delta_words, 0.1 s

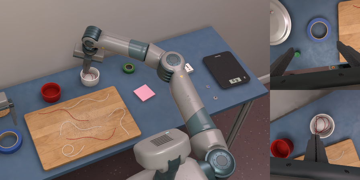R -133 1351 1217, -14 97 18, 98 16 -10, 1. L -442 1293 847, 0 100 0, 90 0 44, 128. Camera 1463, 5 77 63, 100 -7 0

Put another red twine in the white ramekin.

R right 8 down 35 away 18 tipnear 2 tipright 1 open 3 L right 0 tipaway 0
